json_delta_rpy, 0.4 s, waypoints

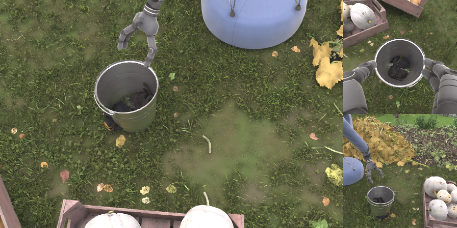R 309 -746 405, 26 -57 -78, -91 -41 -1, 120, tips 0 -72 176, 15 70 178, -15 71 178. Camera 1311 -914 1680, -47 13 -87, 38 92 -6

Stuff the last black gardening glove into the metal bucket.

{"done": true}
